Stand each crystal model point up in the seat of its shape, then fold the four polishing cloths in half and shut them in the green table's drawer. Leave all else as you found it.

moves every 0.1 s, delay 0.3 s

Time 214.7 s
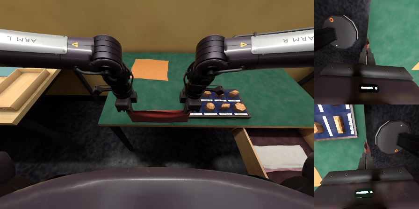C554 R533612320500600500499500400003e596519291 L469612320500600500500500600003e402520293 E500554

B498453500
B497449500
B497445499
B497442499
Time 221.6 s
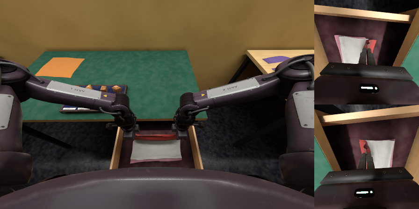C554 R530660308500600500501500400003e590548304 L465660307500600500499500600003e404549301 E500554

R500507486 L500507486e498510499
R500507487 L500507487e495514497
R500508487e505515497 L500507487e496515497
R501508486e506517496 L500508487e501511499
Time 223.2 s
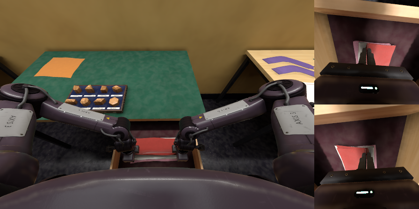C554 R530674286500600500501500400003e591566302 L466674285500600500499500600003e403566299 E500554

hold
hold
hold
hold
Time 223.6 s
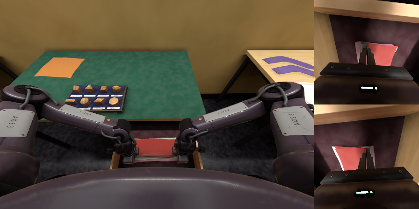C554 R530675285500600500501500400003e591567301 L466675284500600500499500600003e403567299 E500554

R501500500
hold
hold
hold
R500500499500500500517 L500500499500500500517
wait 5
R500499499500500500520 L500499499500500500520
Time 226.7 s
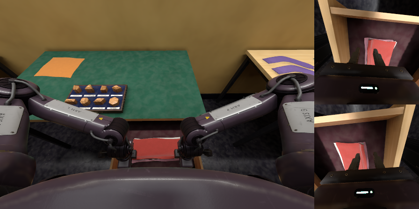C554 R530660278500600500501500400040e593559302 L466660277500600500499500600040e401561299 E500554

R499500499
L501500498
hold
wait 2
R500494504500500500503 L500495505
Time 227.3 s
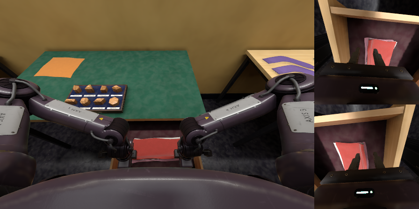C554 R530660278500600500501500400040e592560302 L466660277500600500499500600040e402561299 E500554

R500488510500500500510 L500489511500500500510
R500482518 L501482518
R501476525501500500515 L501476525500500500515e495477499
R501473530 L501472530
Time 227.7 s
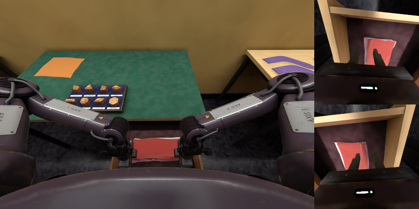C554 R530658279500600500501500400040e593559302 L466659279500600500499500600040e401560299 E500554

R500472532 L500471533
R500471533 L500472534
R500472535e504479496 L500473535e499479498
R500473535e499473497 L500473535e502471499
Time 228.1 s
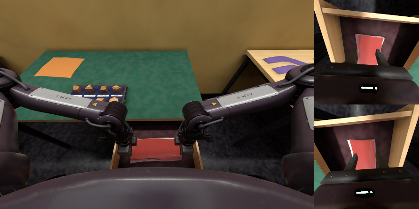C554 R530648291500600500501500400055e596551300 L466648291500600500499500600055e399551298 E500554

R499473535e495471498 L500473535e506471500
R499473535e495476498 L500473535e508471500
R500473535e492474498 L499473535e508475499
R500475532500500500500e491477499 L499474533e507483500
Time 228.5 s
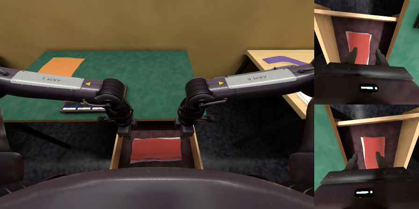C554 R530636307500600500501500400055e598540298 L466636306500600500499500600055e398541297 E500554

R500477529e492485500 L500477530e508488501
R500482522e493491501 L500483522e509487501
R500488514 L500488514e508486500
R500494506 L500493506e505491500
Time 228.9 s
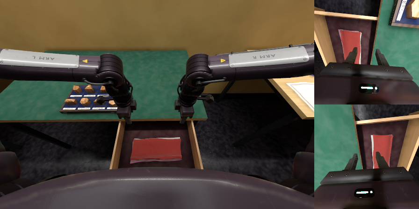C554 R530624322500600500501500400055e595529297 L466624322500600499499501600055e401531296 E500554

R500498501 L500498501e503497501
hold
hold
hold
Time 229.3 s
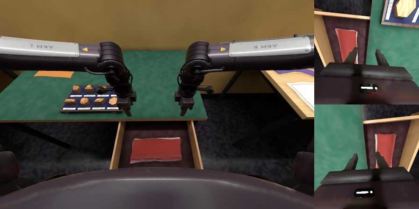C554 R530620328500600500501500400055e593526297 L466620327500600500499500600055e404525296 E500554

B501504500
B503513500
B505523500
B507532500
B509540501
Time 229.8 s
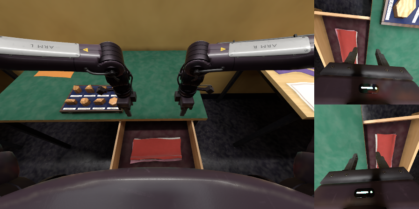C554 R530620328500600500501500400055e592526297 L466620328500600500499500600055e403525296 E500554

B511548501
B512553501
B513557500
B514560500
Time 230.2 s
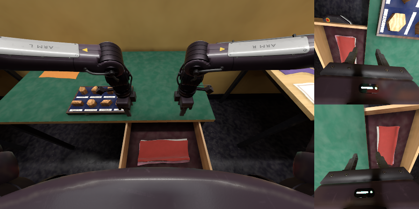C554 R529620328500600500501500400055e592526298 L465620328500600500499500600055e403525296 E500554

B514563501
B514563501
B514563501
B513560501
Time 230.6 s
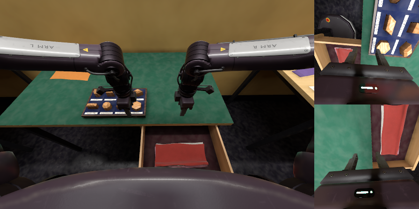C554 R530620328500600500501500400055e592526297 L466620328500600500499500600055e404525296 E500554

B512555501
B511550500
B510544500
B508537500
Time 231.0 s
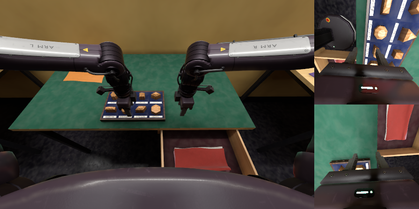C554 R530620328500600500501500400055e594526297 L466620327500600500499500600055e405525295 E500554

B507529501
B505520500
B502510500
B502504500
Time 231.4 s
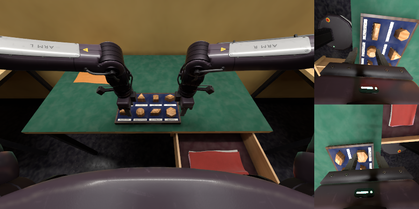C554 R531620328501600500501500400055e594526297 L466620327501600500499500600055e405525295 E500554

B506506501
B511512502
B517520503
B524527504
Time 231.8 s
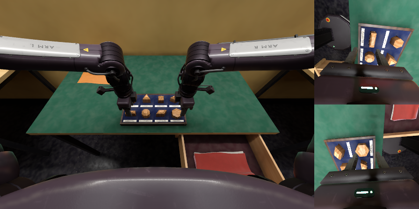C554 R531620328500600500501500400055e594526297 L466620327500600500499500600055e405525296 E500554

B529532504
B533537505
B537541506
B540545506
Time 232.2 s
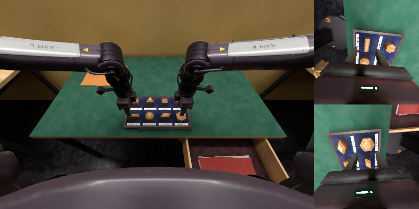C554 R530620329500600500501500400055e592526298 L465620328500600500499500600055e403525297 E500554

B543548507
B544549507
B545550507
B545550507
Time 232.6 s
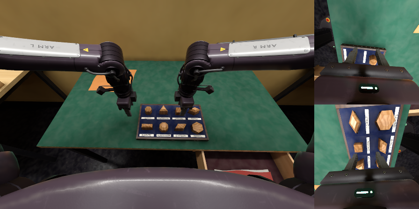C554 R530620328500600500501500400055e592526298 L466620328500600500499500600055e403525296 E500554

B544550507
B542548507
B540545506
B537541506
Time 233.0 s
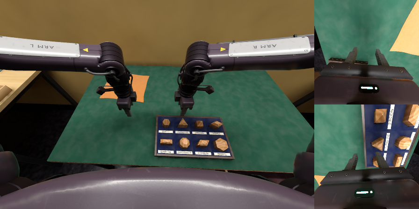C554 R530620328500600500501500400055e593526297 L466620327500600500499500600055e404525296 E500554

B533536505
B528532505
B523526504
B518520503
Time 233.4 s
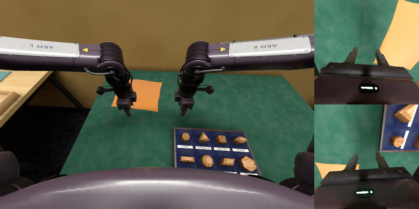C554 R530620327500600500501500400055e594526297 L466620327501600500499500600055e405525295 E500554

B512513502
B506507501
hold
hold
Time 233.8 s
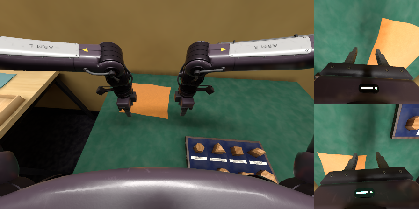C555 R530620327501600500501500400055e594526297 L466620327501600500499500600055e405525295 E500554

hold
hold
hold
hold
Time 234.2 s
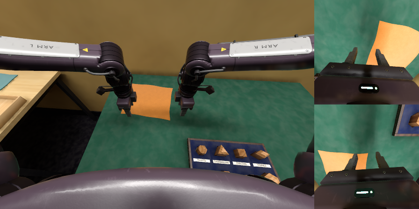C554 R530620327500600500501500400055e593526297 L466620327500600500499500600055e404525296 E500554

hold
hold
R498501504500501500500 L498501506500501500500
R495503510500502500500 L495503515500502500500
